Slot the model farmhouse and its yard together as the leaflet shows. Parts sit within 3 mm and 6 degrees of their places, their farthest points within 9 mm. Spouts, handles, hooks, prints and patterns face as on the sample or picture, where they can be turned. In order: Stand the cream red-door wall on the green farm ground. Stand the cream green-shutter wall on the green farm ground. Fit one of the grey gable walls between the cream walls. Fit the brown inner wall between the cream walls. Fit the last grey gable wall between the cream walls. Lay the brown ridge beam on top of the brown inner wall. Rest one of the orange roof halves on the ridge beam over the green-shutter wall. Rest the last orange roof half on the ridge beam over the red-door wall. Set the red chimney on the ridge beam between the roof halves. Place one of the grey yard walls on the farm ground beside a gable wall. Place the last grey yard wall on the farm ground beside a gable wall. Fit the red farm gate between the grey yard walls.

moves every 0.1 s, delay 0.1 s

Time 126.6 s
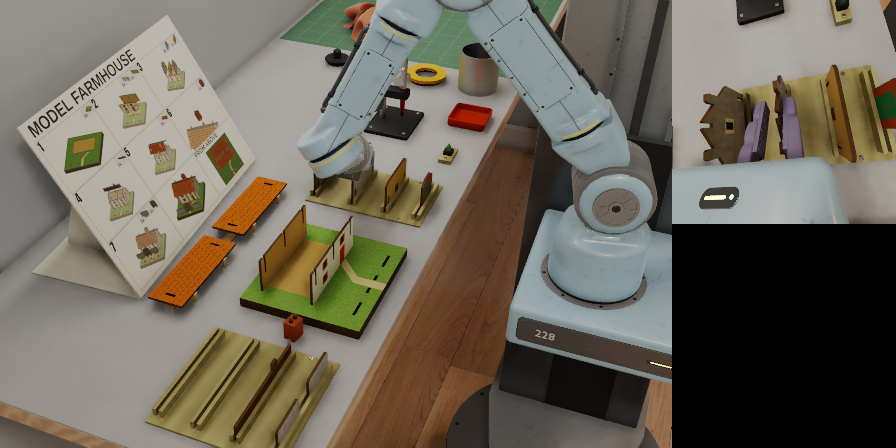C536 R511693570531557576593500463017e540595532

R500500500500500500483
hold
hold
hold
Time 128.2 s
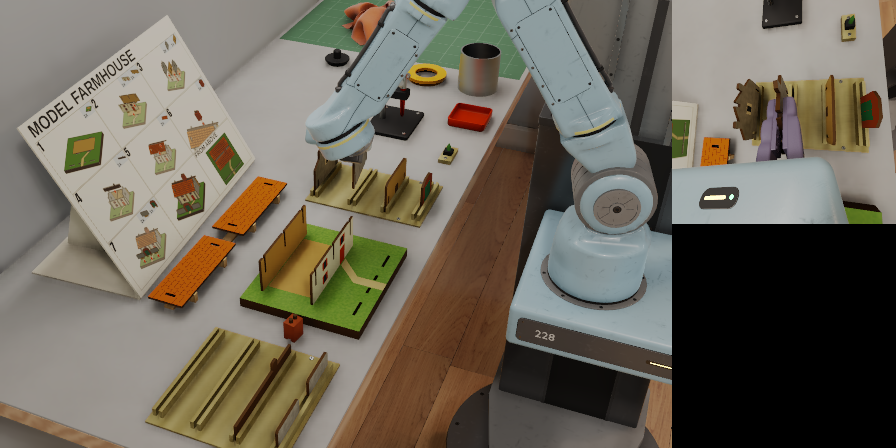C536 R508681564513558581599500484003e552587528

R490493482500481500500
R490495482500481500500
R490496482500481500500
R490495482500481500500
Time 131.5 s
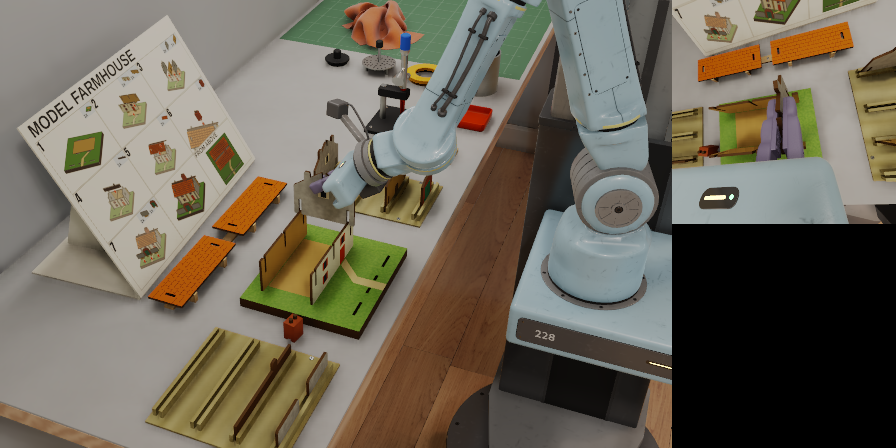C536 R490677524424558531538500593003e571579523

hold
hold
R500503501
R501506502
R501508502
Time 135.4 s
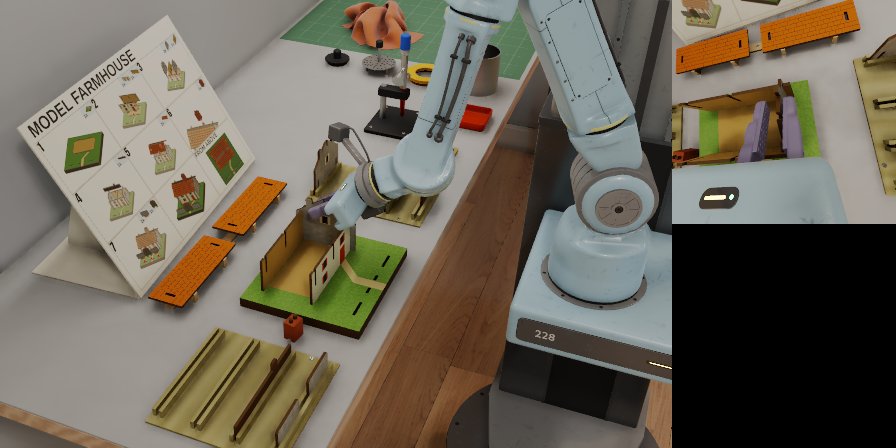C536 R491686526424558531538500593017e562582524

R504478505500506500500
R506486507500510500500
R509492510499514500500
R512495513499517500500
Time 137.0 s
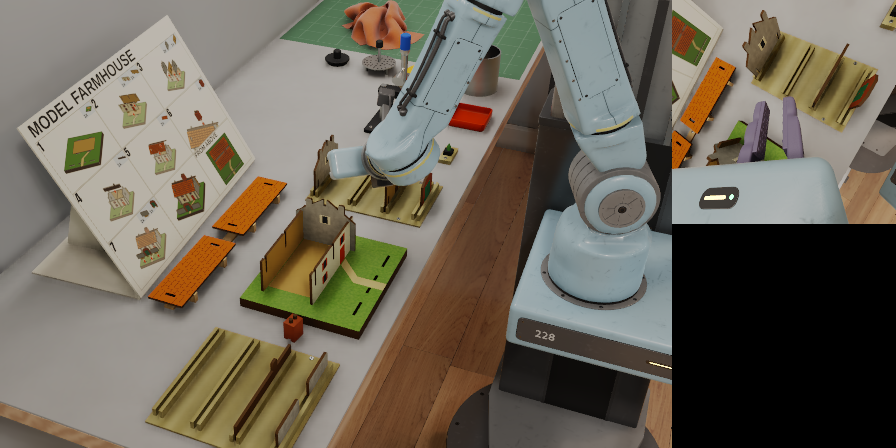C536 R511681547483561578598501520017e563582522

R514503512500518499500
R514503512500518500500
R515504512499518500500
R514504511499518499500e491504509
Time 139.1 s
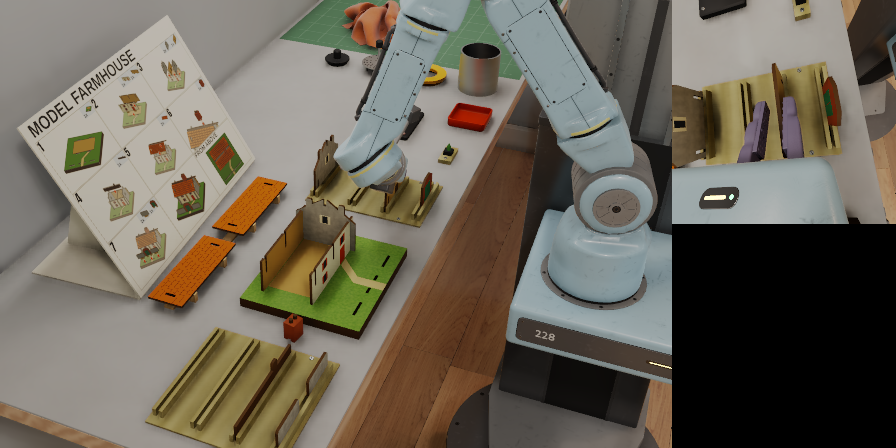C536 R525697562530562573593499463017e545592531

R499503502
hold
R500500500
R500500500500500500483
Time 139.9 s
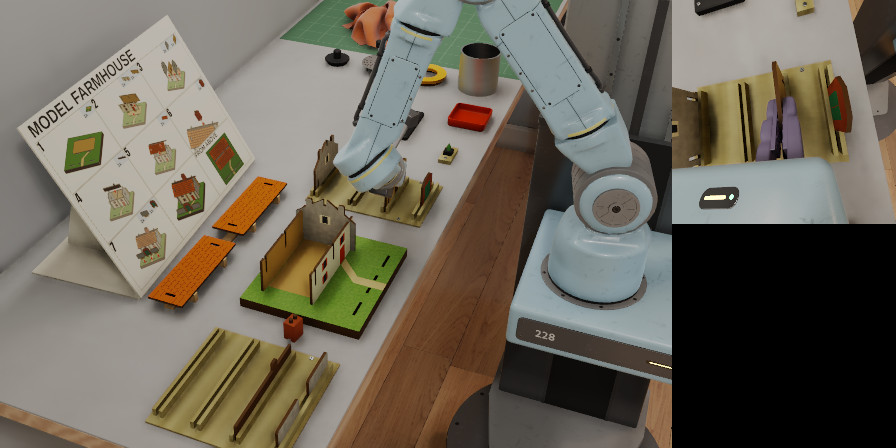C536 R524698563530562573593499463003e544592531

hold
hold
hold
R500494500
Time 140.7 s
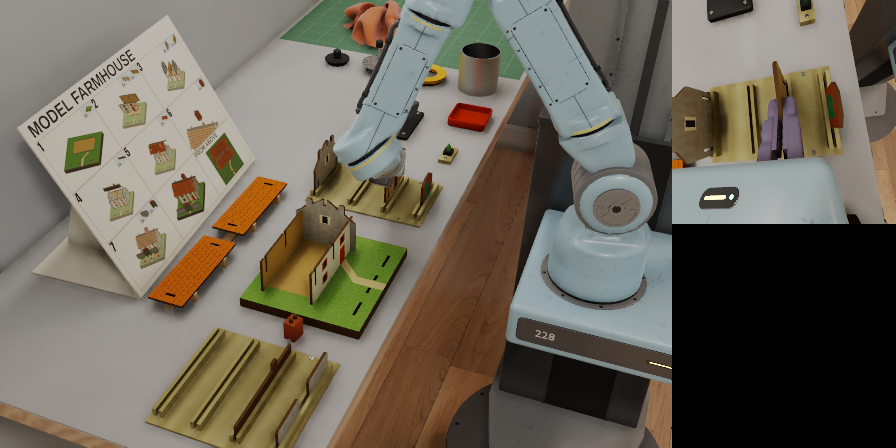C536 R523691562527562574594499466003e549589530

R486480484501485500500e518490492
R484485481501483500500
R483488480500481500500
R482489479500480500500
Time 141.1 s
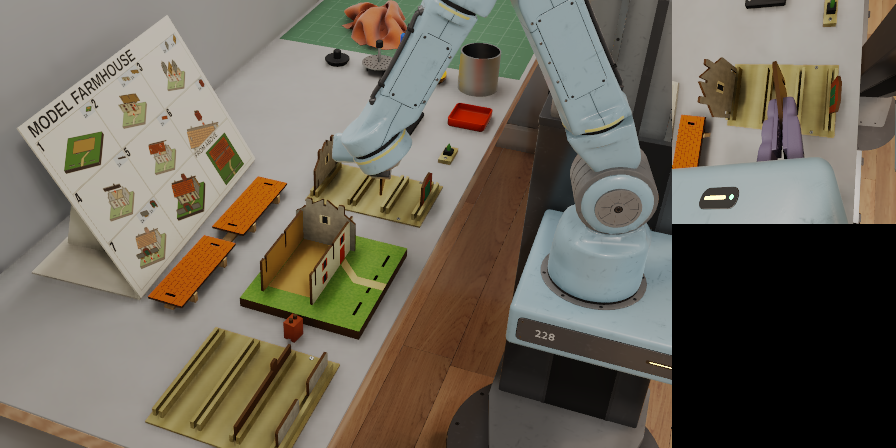C536 R516682553506562578600500493003e559583524

R482491480500481500500
R483491479500481500500
R483490478500481500500
R483490479500481500500
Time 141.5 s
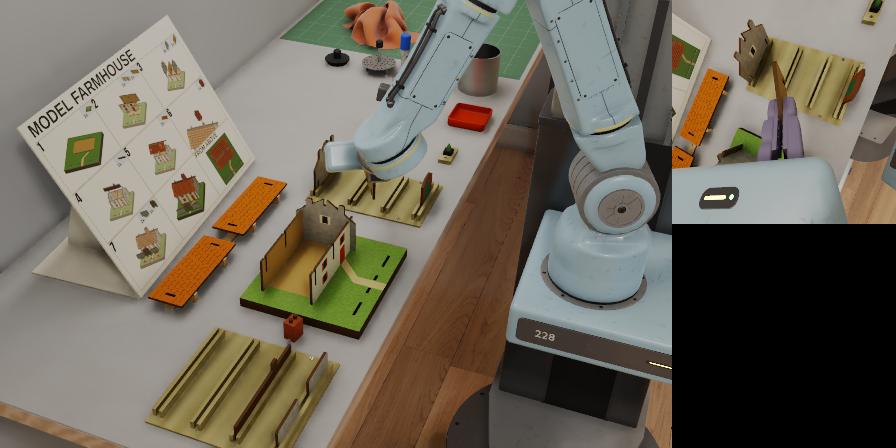C536 R509678543483562577598500522003e564581521

R483491479500481500500
R483491478500481500500
R483491477499481500500
R483491477499481500500
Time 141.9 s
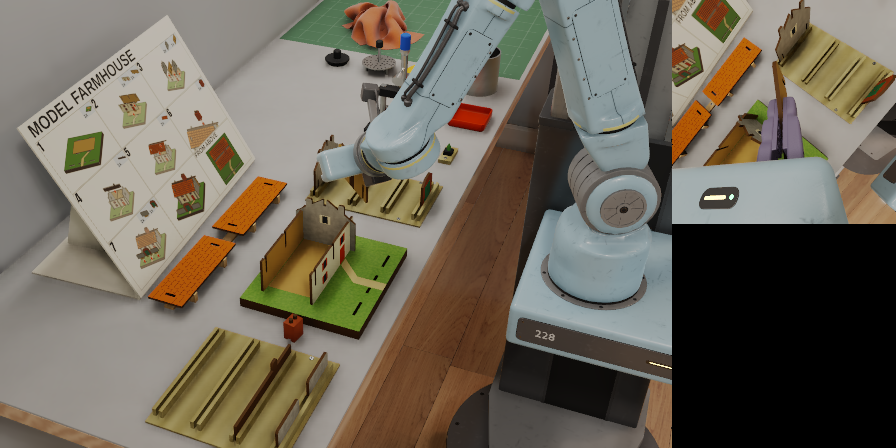C536 R501674533462562568587500549003e569579519

R483491478500481500500
R483493478500481500500
R483494477500480500500
R484496477500480500500
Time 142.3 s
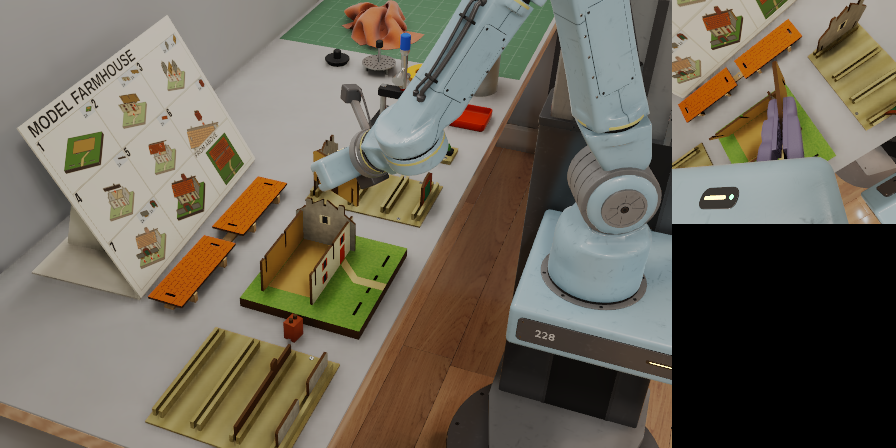C536 R494671523443562554569499572003e573578519

R484498477500481500500
R484503477500482500500e495501504
R485508479499483500500
R488514484499486500500
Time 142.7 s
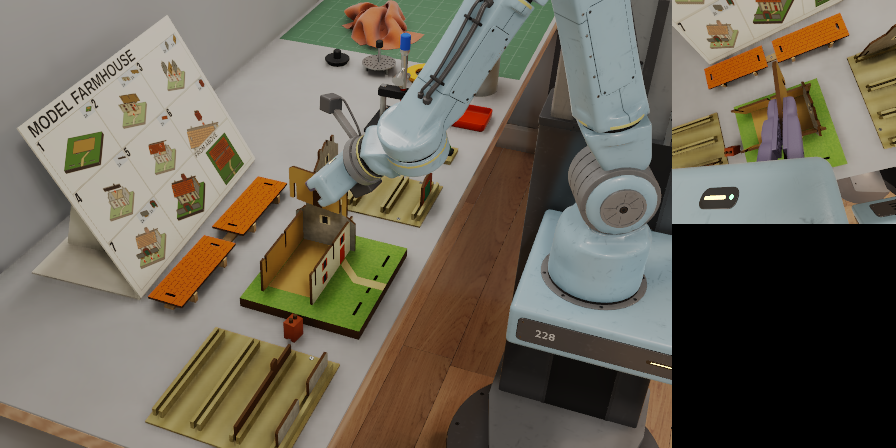C536 R487672513431562537547500588003e571579520

R493517488500490500500
R496516493500494500500
R498510498
R500507500
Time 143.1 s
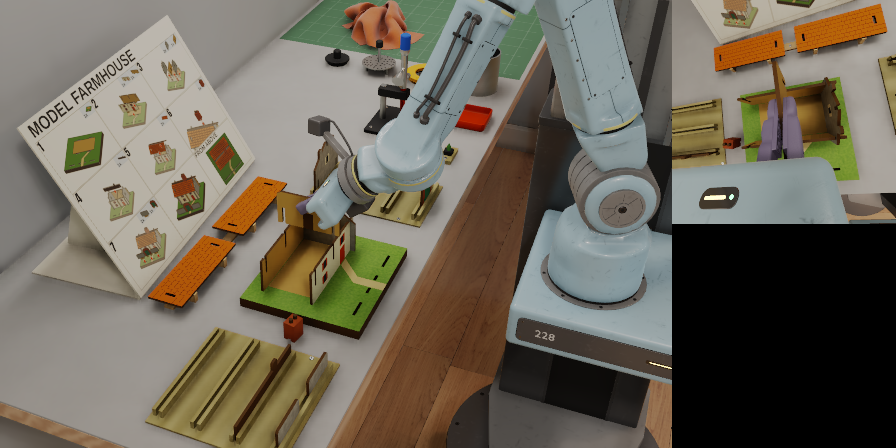C536 R485678510428562529537500593003e565581520

R500504500
R500502500
hold
hold
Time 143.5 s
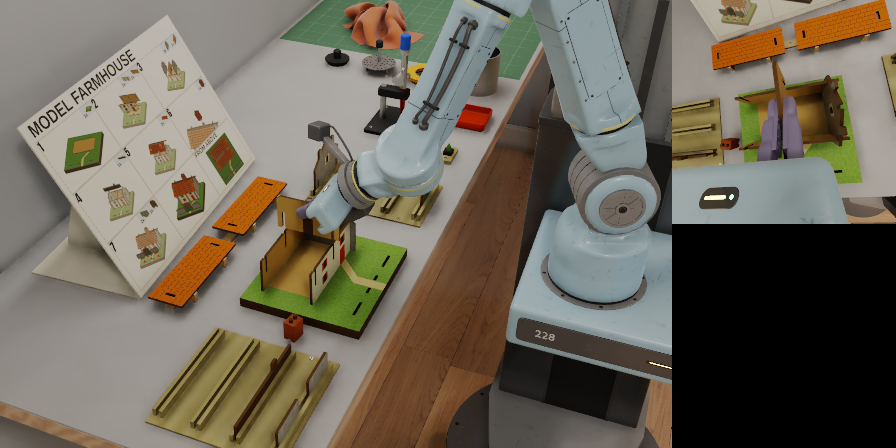C536 R485680510428562529538500593003e564581519

hold
R500502500
R500503500
R500504500
R500504500
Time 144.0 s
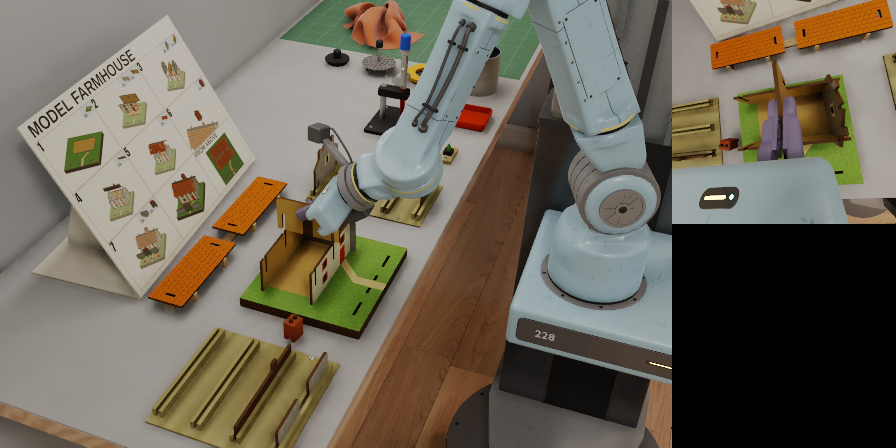C536 R485681510428562529538500593003e563582519

R500505500
R500504500
R500504500
R500503500
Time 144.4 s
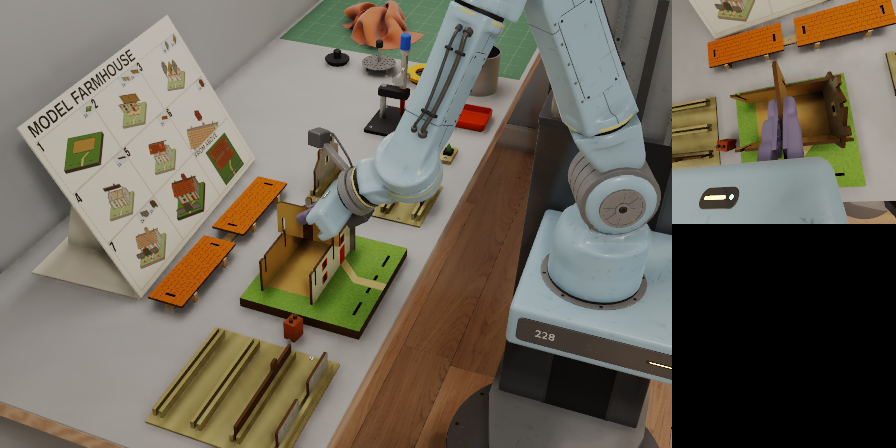C536 R485683510428562530538500593003e561582519

hold
hold
R500503499
R500506499
R499508498
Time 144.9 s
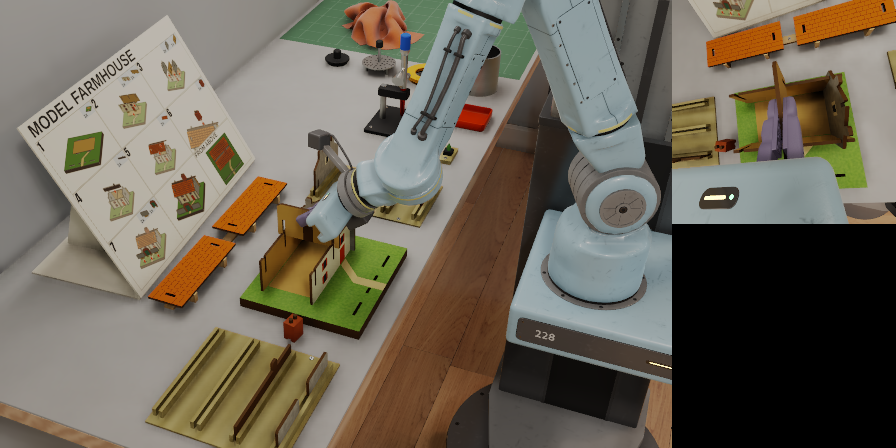C536 R485683510428562529538500593003e560583519

R499509498
R499508498
R500506499
R500504500
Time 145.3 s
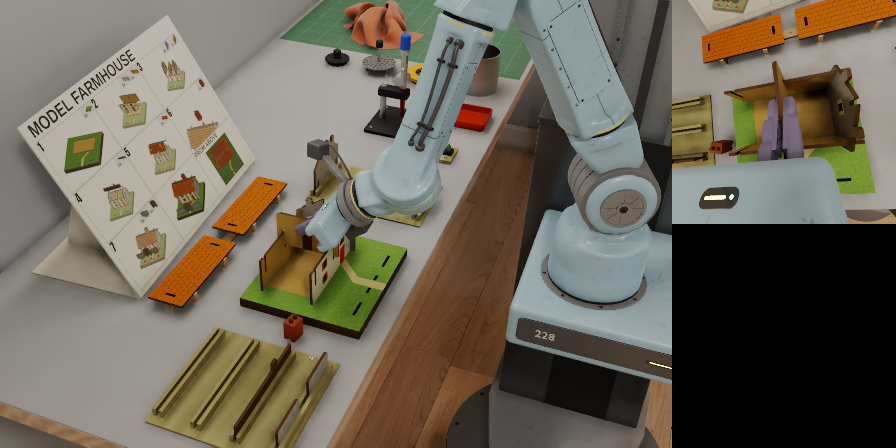C536 R485687509428562530538500593003e556585519

R500504500
R500505500
R500505500
hold
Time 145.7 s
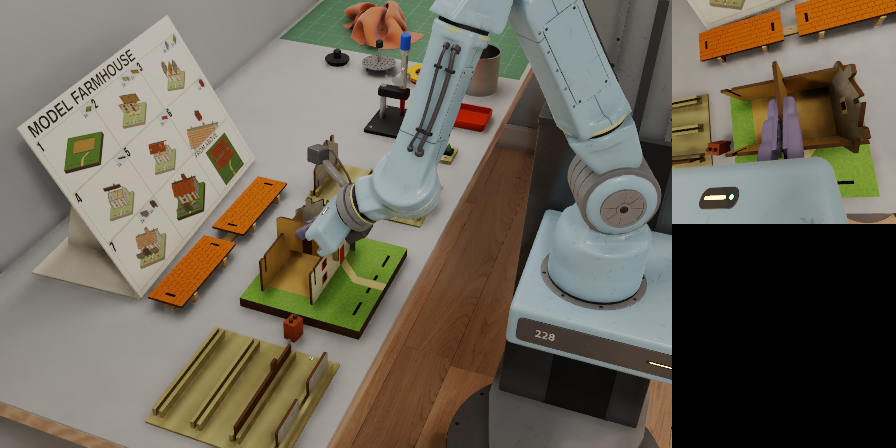C536 R485689509428562530538500593003e555585518

hold
hold
R500505500
R500510500
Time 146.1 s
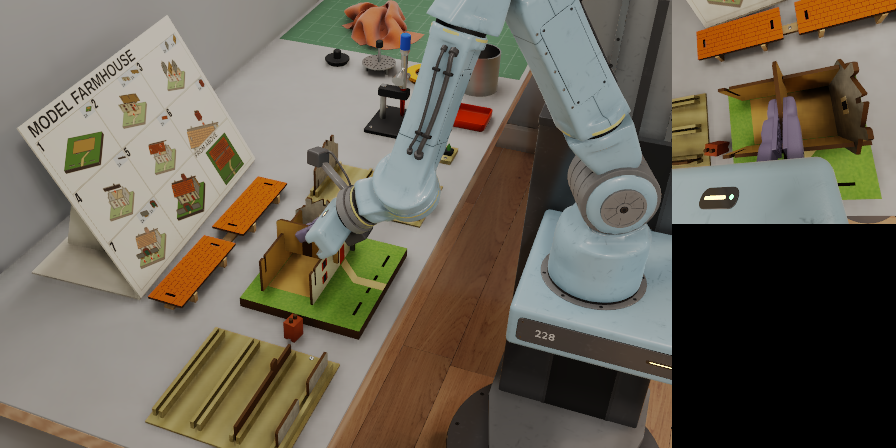C536 R485689509428562530538500593003e554586518

R500511500
R500510500
R500509500
R500509500
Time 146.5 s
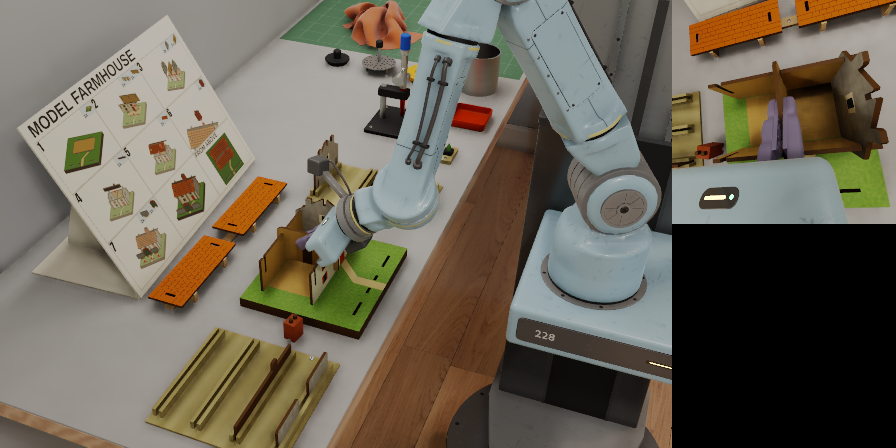C536 R485694509428562530538500593003e549589518

R500507500
R500507500
R500507500500499500500
hold
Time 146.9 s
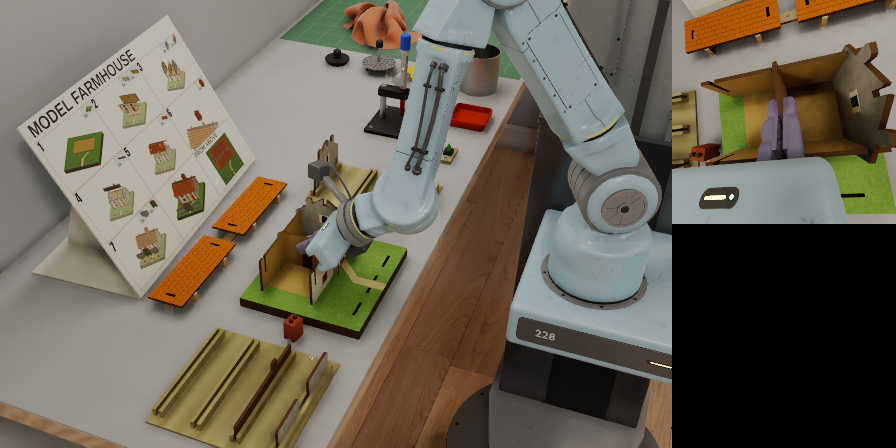C536 R485695509427562529538500593003e548589518

R500504500
R500502500
R500501500
hold
hold
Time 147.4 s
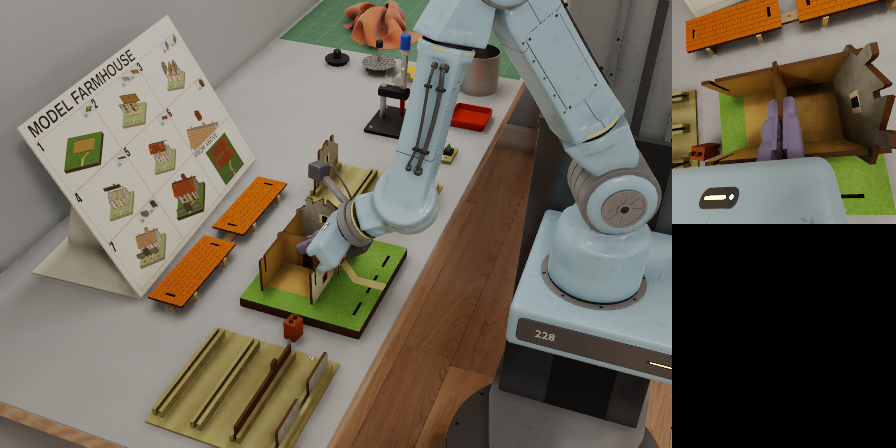C536 R485695509427562529537500593003e548589518

R500501500500500500511
hold
hold
R500500500
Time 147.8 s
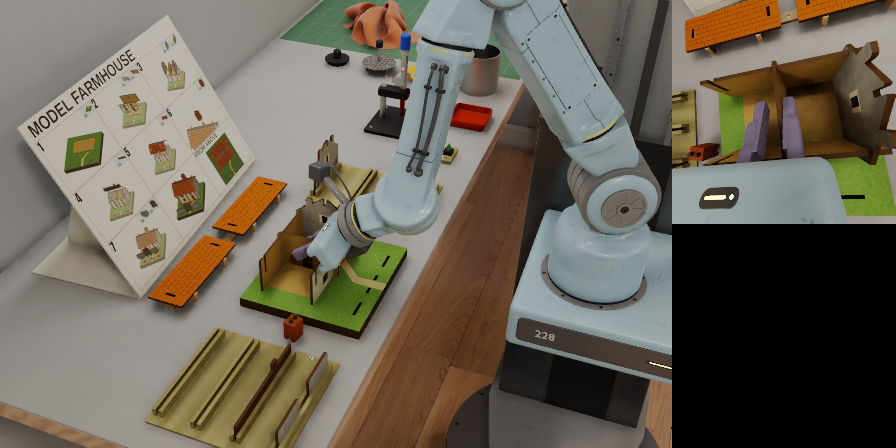C536 R485696509427562529537500593017e548589518

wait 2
R500495501
R501488502
R501478503500501500500
R501472504500503500500
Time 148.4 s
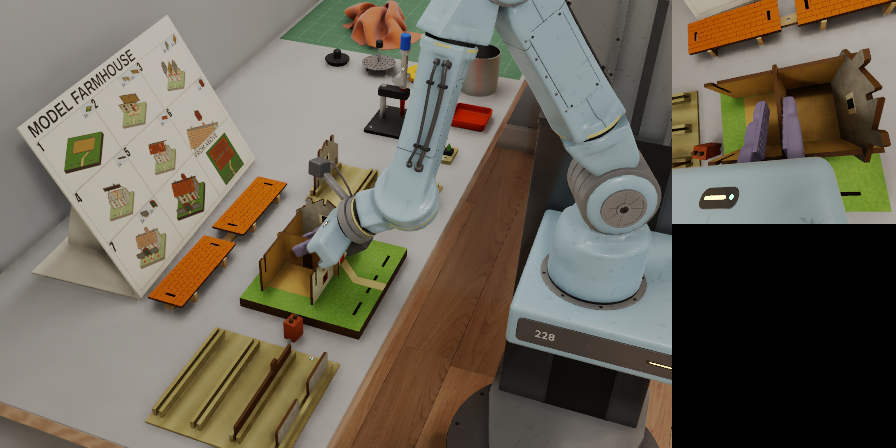C536 R485692510427562529537500593017e554586518

R501473509500507500500
R502479515500511500500e518491503
R502484521501514500500e511495504
R503488525501517500500
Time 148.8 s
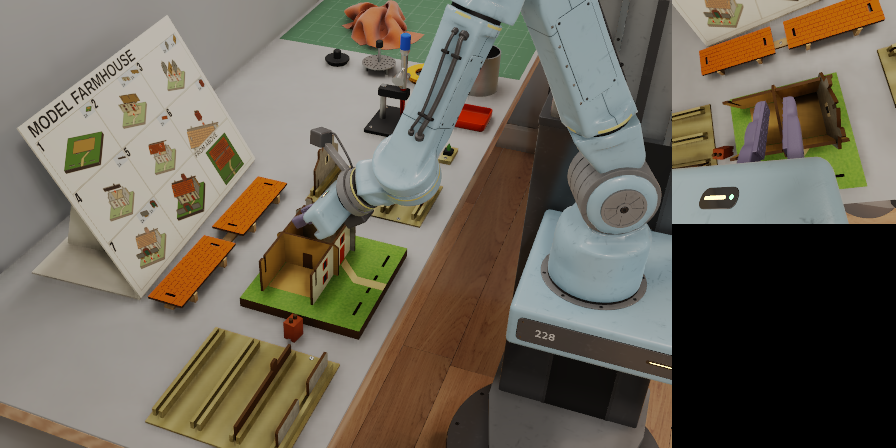C536 R486682513430562536546500589017e561582519

R503493525501518500500
R503495525501518500500
R504498526501519500500
R505499525501518500500
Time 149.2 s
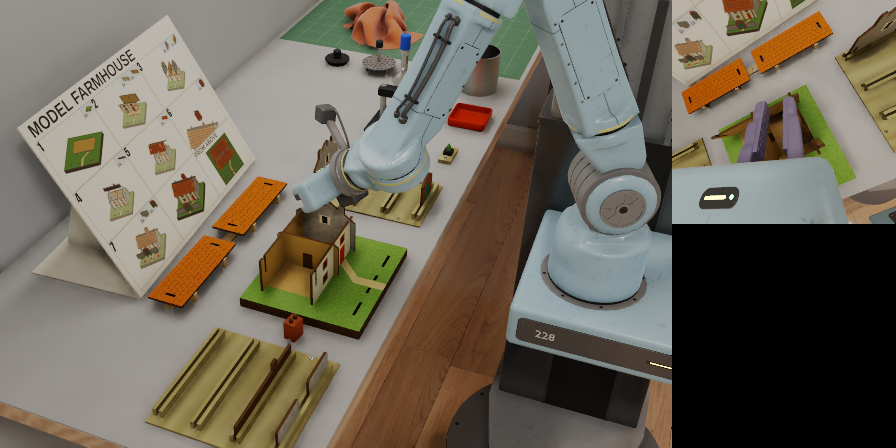C536 R487678524442561554568499574017e562582519

R504500525501518500500
R504500526501518501500
R504500526501518501500
R505500524500518500500
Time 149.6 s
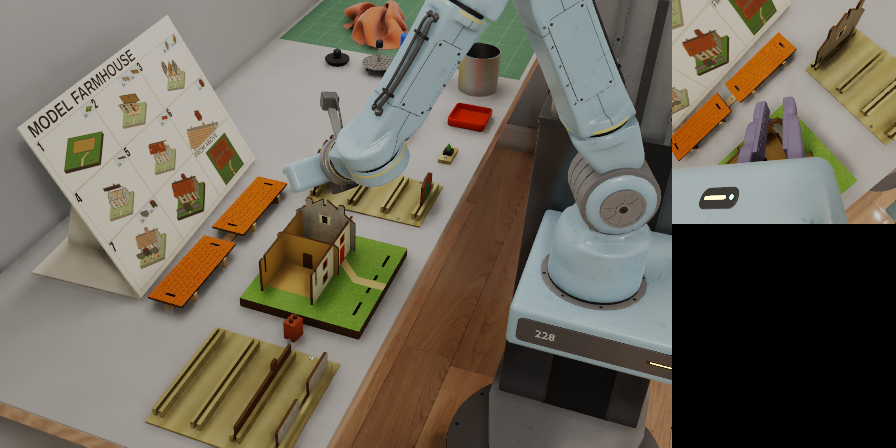C536 R489678537461560570587499549017e557584520

R504500524500518500500
R504500524501518500500
R504501524501519500500e486507508
R504500523501518500500
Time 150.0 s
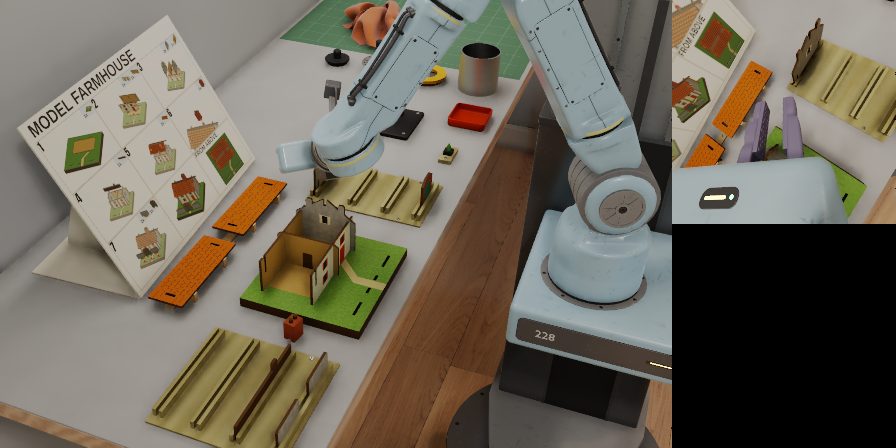C536 R490678548482560578597499523017e552587523

R505500524501518500500
R505500523501518500500
R504500524501518500500
R504500523501518500500
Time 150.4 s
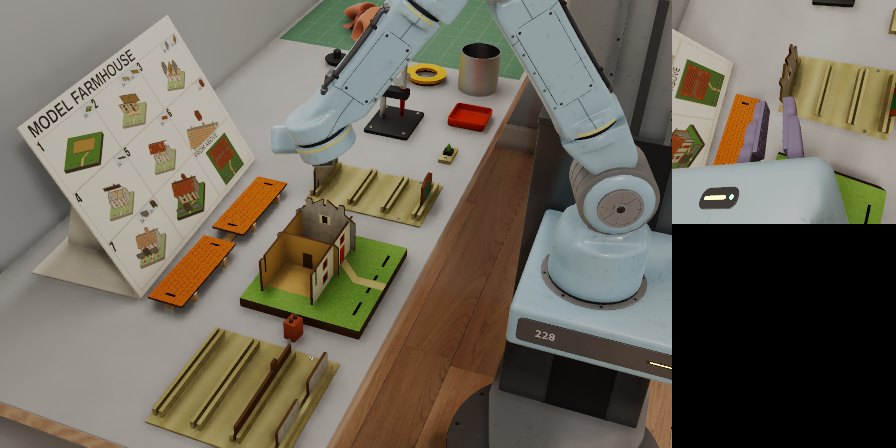C536 R492678557502559581600499498017e548589525

R505501522501517501500
R504502520501516501500
R503504516501513500500
R502506511500510500500
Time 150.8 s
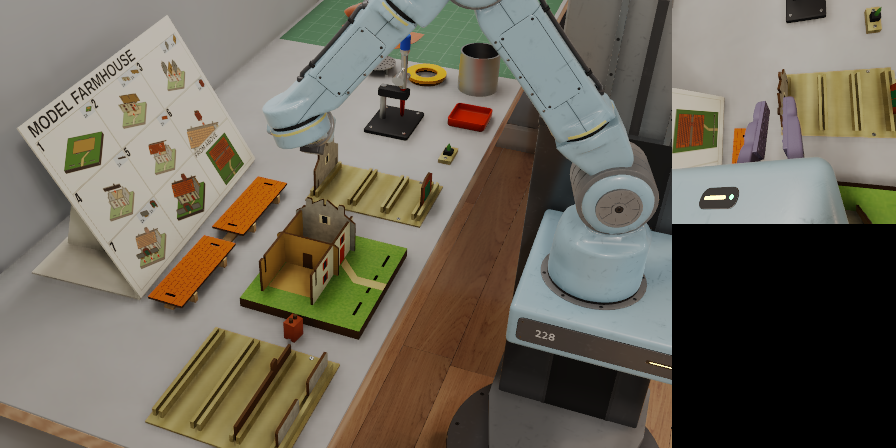C536 R494679568525558578595500470017e541594529

R502506508500506500500
R501506504500503500500
R500505501e496503505
R500503500
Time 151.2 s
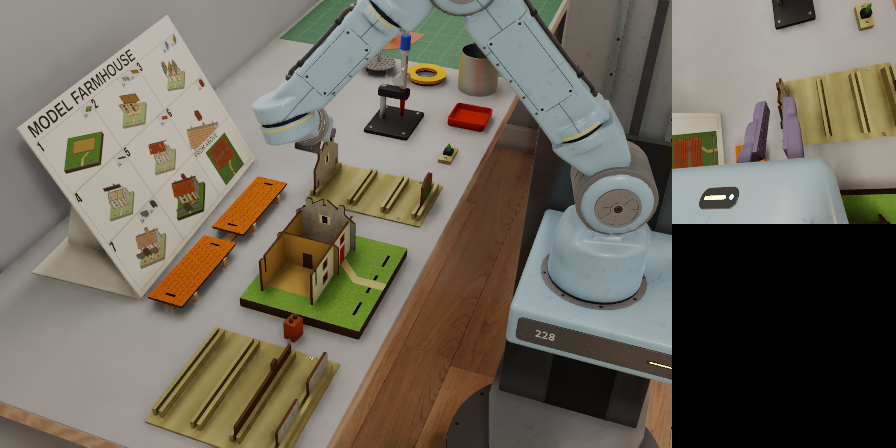C536 R494681571531558576593500462017e539596531

hold
hold
hold
R500503503
R500507506
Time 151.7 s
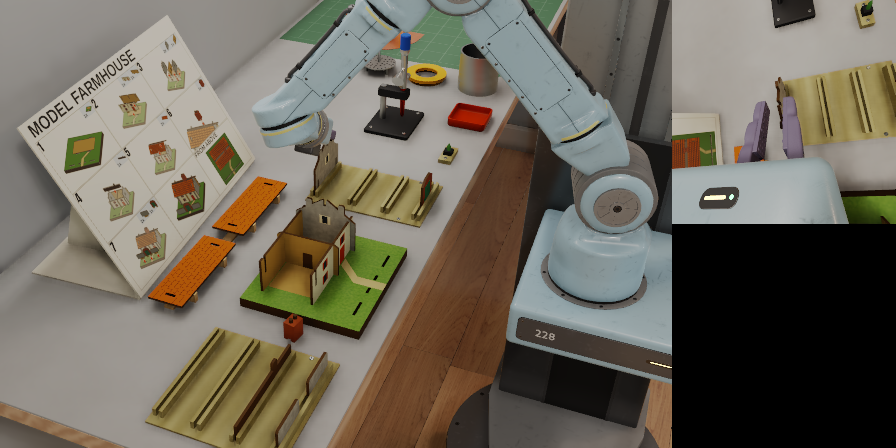C536 R494682571531558576593500463017e539596531

R501513508
R502516508
R502518507
R501517506
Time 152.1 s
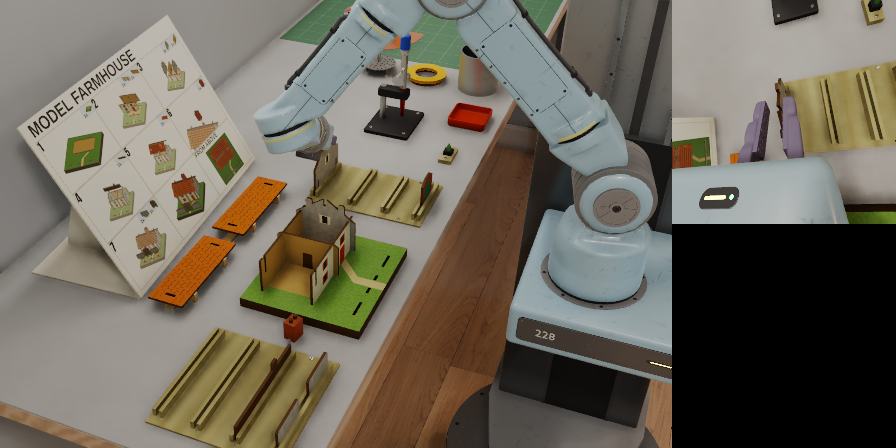C536 R495688574531558576593499463017e535599533

R500513505
R499509504
R499505503
hold
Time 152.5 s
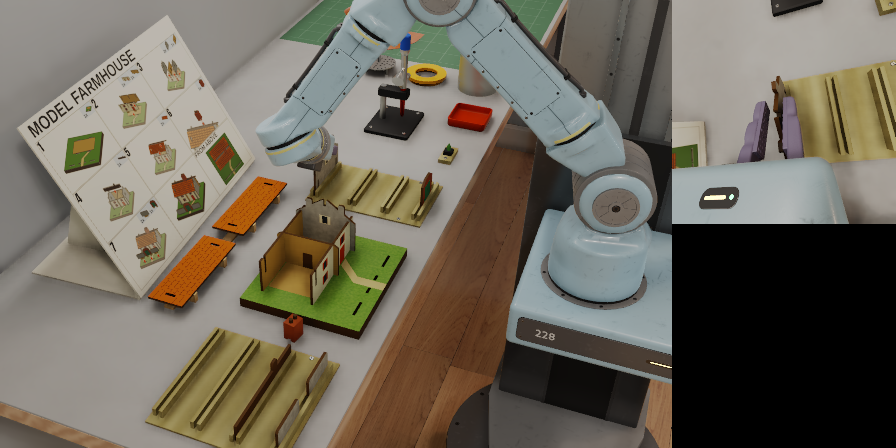C536 R495693576531557576593500463017e533601534

R500501500
R500501500500500500483
hold
hold
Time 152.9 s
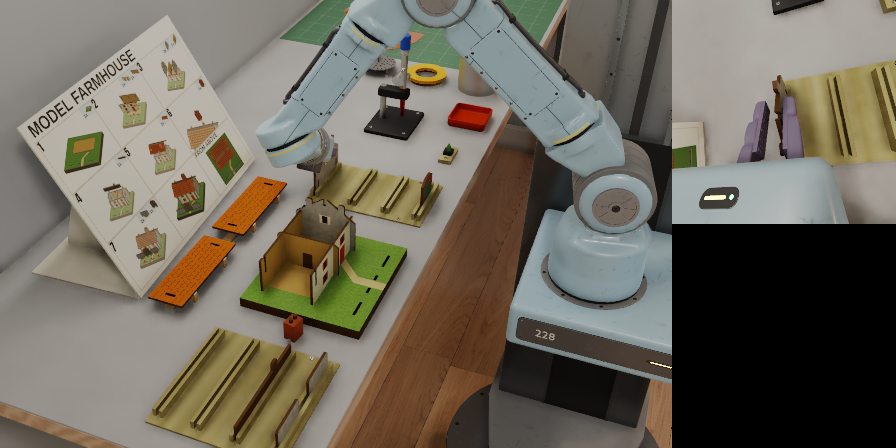C536 R495694576531558576593500463016e533602534

hold
hold
hold
hold
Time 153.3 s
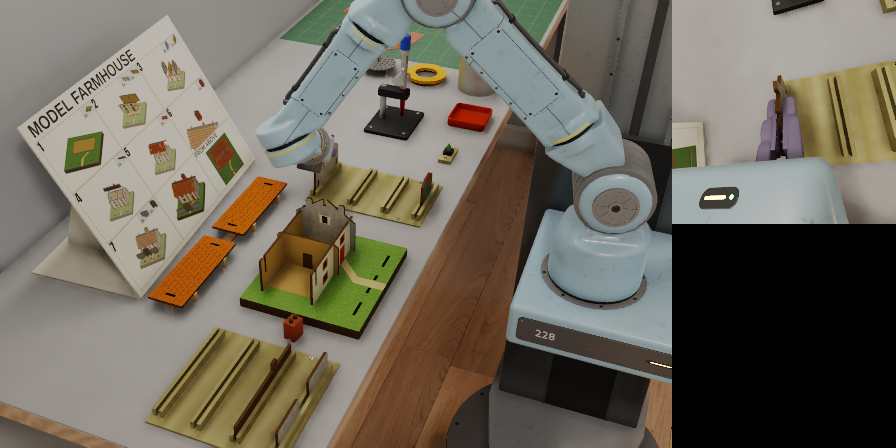C536 R495694576531558576593500463003e533602534

hold
R500494500
R500486499
R499476497500499500500
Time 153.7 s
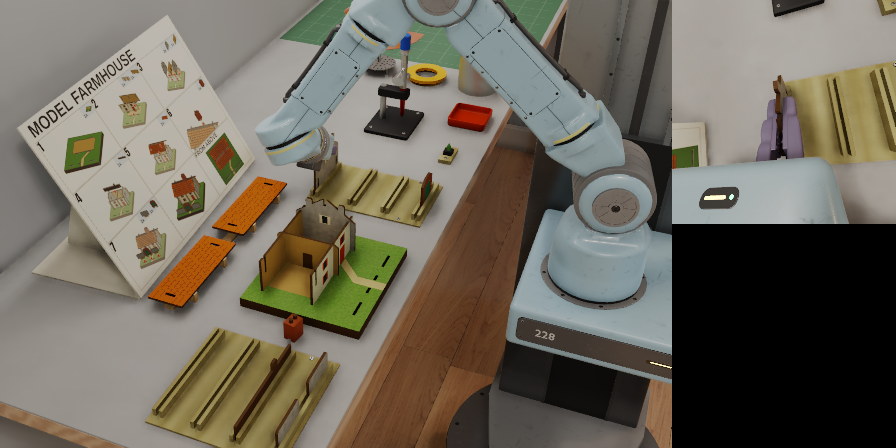C536 R495691576531558576593500463003e534600534

R499468494500497500500e519484495
R497463486500492500500e525480491
R495464478500487500500e527479486
R493470472501483500500
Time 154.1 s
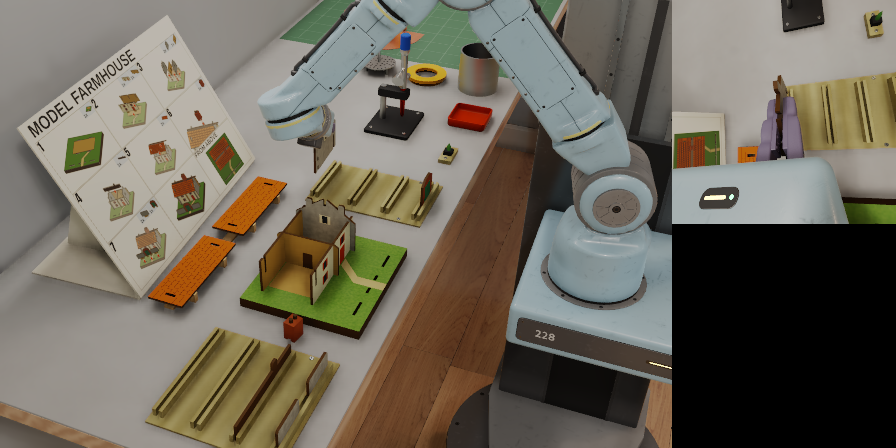C536 R493676570521558579597500474003e544592530

R492479471501482500500
R492485469500482500500
R492488469500482500500
R492492469500482500500
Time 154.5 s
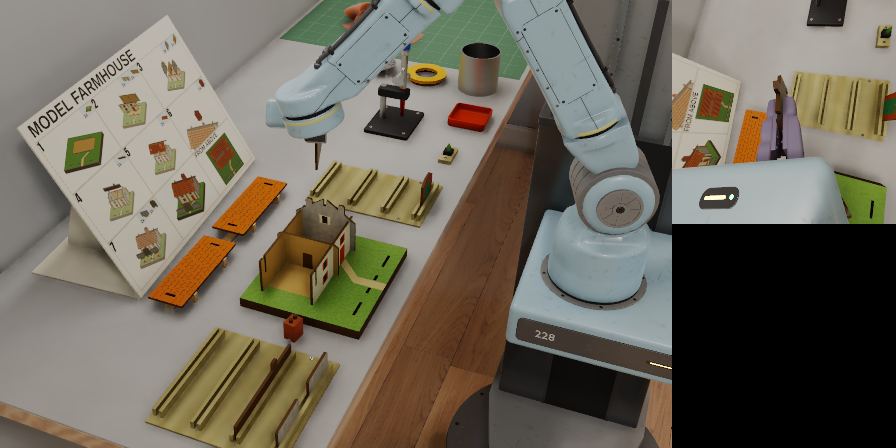C536 R490668557499557582600500502003e553586524

R492494469500482500500
R492495468500482500500
R492496469500482500500
R492498468499482500500e509495497
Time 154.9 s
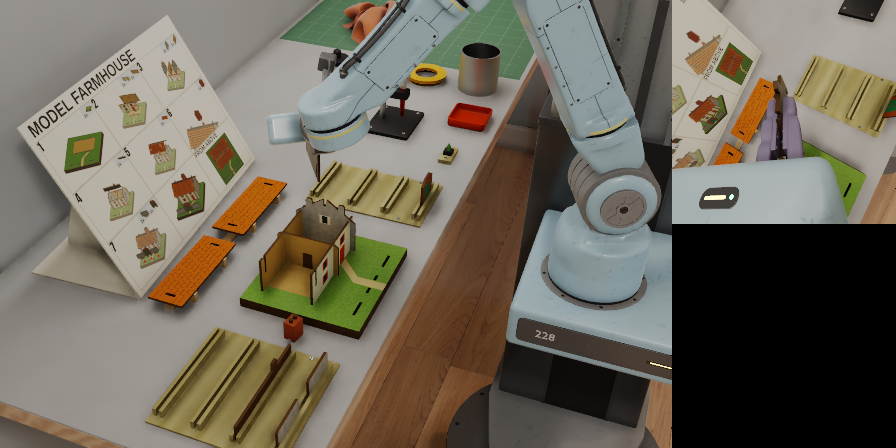C536 R487666545479557579597500525003e558584521

R492498468499482500500
R492499468500482500500
R493499467500482500500
R492498466500482500500
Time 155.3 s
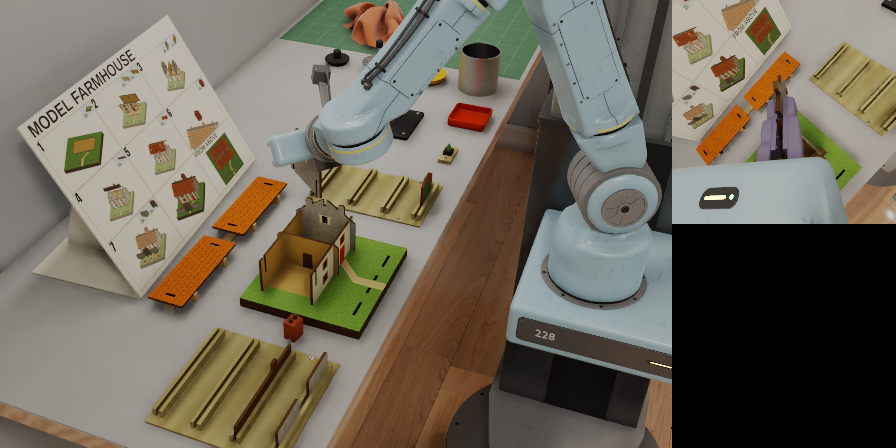C536 R484665528456558569584500554003e563581518

R493498468500482500500
R492499467500482500500
R493500467500482500500
R493502467500482500500
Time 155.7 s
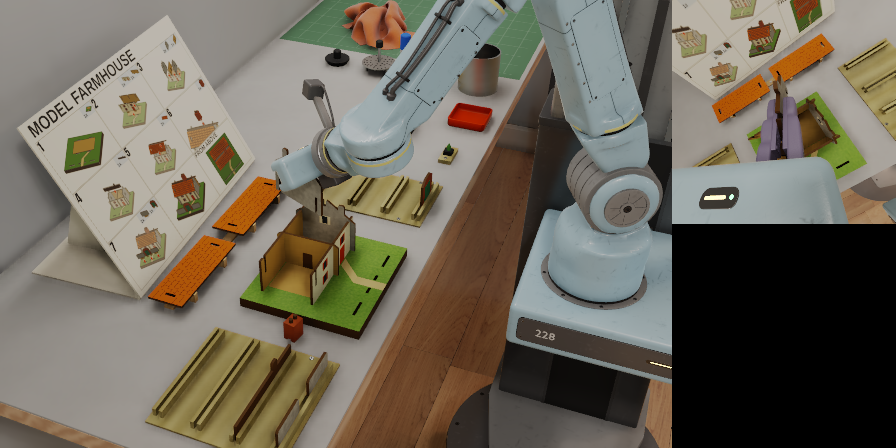C536 R481665515441557556569500573003e565581516

R493503467499482500500
R494507468499483500500
R494512471500484500500e492504500
R496516477500488500500
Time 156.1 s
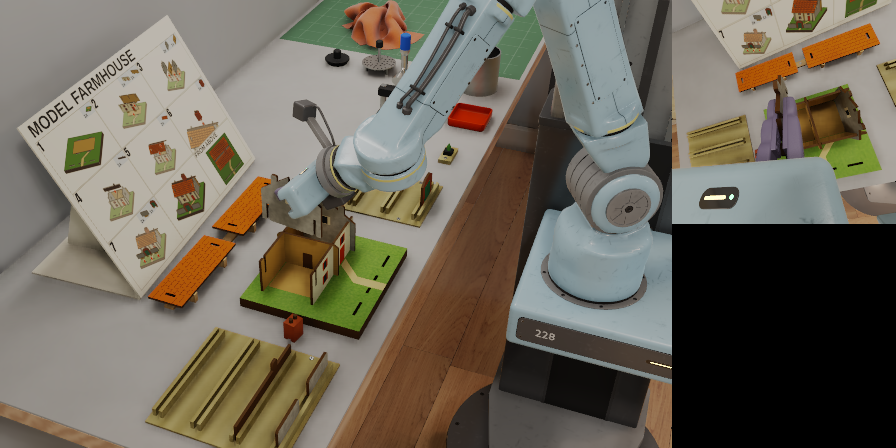C536 R479667501428558539548500588003e566581514

R497518485500492500500
R498514492500495500500
R499510497
R500506500
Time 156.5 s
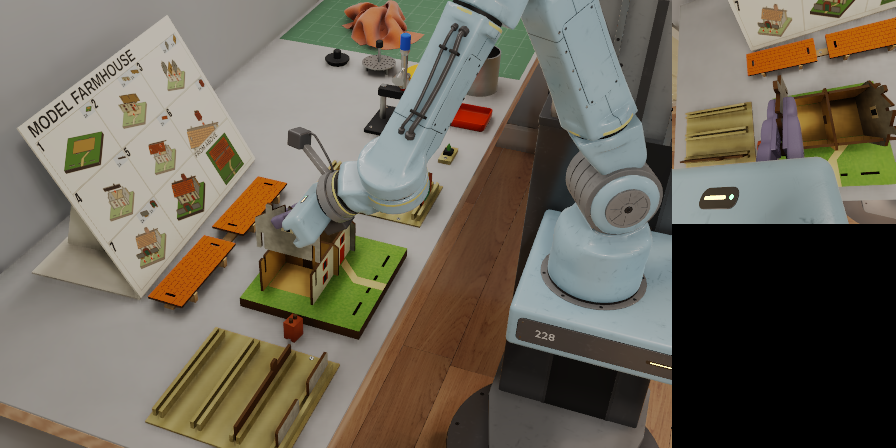C536 R478674495424558531537500593003e560583514

R500504500
hold
hold
hold
R501502500
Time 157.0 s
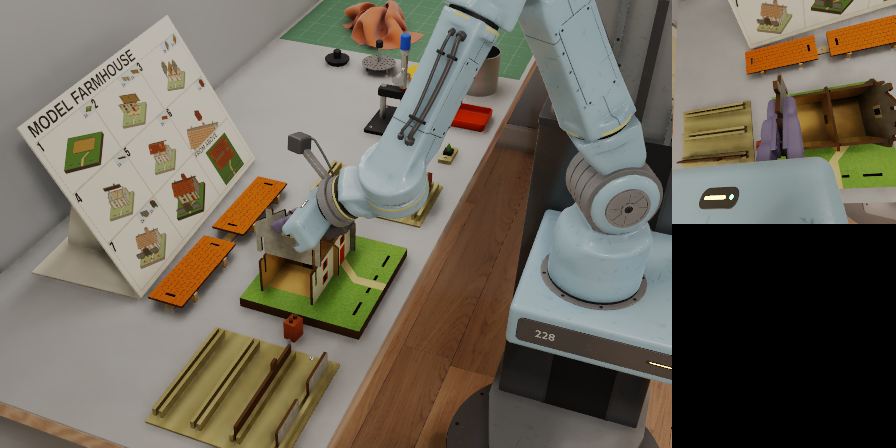C536 R478675495424558531537500593003e559584513

R501503500
R500504500
R500505500
R500505500
